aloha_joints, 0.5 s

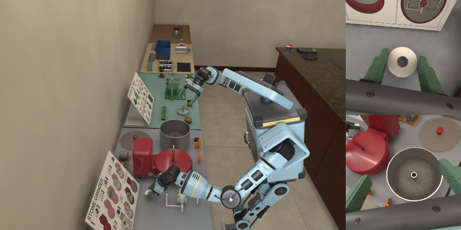R joints 83 68 -43 122 -94 72 14, 481 -260 343, 56 44 -70, 62 -79 0, 110. L joints 56 22 -31 75 -152 67 14, 669 250 37, 59 -9 -80, -15 -99 0, 46. Torso joints 483. Base. Camera 535 1208 1197, 1 -83 -56, -100 -3 2
[0.978, 0.388, -0.538, 1.307, -2.657, 1.161, 0.244, 0.42, 1.443, 1.180, -0.748, 2.135, -1.643, 1.254, 0.242, 1.00, 0.483, 0.000, 0.000, 0.000]

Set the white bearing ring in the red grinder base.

[1.069, 0.389, -0.554, 1.504, -2.602, 1.402, 0.287, 0.23, 1.443, 1.180, -0.749, 2.135, -1.643, 1.253, 0.241, 1.00, 0.483, 0.000, 0.000, 0.000]
